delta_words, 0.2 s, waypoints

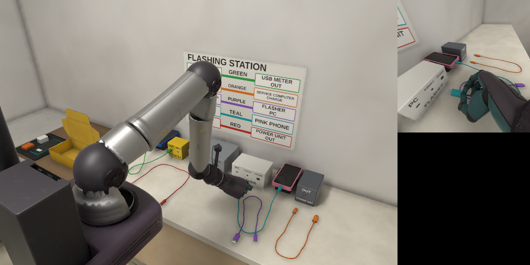R 155 746 920, 28 78 56, 90 0 -44, 0, tips 18 38 106, 19 54 108, 7 45 63, -10 42 56, -22 41 51. Base. Camera 1723, -1 47 88, 100 2 0

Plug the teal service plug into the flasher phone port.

R right 28 down 4 away 2 tipnear 3 cw 10 tipleft 2t500505498i500496498m500500500r500499500l501499501 B500500500
